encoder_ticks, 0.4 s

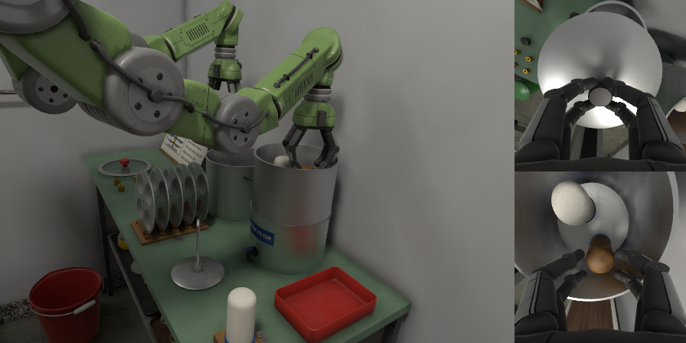R joints -16 47 10 62 104 166 143, 631 -40 1051, 0 0 -100, 92 -39 0, 43, tips 18 -30 147, 18 29 147, -18 29 146, -18 -29 146. L joints 10 18 82 16 115 154 -136, 578 290 1112, 0 0 -100, 50 -87 0, 6, tips 19 10 145, 18 -12 145, -18 -12 145, -18 13 145. Torso joints 781. Base. Camera 96 -605 1319, 53 77 -36, 83 -55 6
1867,2586,2157,2749,3230,3936,3672,43,18,-30,147,18,29,147,-18,29,146,-18,-29,146,2167,2248,2977,2228,3355,3799,506,6,19,10,145,18,-12,145,-18,-12,145,-18,13,145,781,0,0,2048

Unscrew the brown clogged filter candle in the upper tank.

1866,2611,2073,2803,3258,3903,3949,44,18,-30,147,18,30,147,-18,30,147,-18,-30,146,2167,2249,2978,2227,3354,3800,505,0,15,-13,132,25,23,122,-11,25,120,-11,-24,120,781,0,0,2048
